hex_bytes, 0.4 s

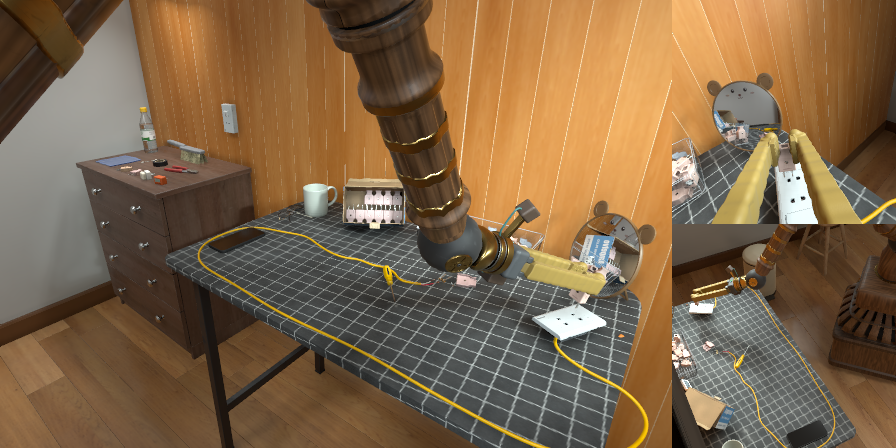R 446 399 658, 87 39 29, 29 6 -96, 15. Camera 520, -1 40 92, 100 2 0

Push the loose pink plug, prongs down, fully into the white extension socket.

78D81586188383B6FDFFD
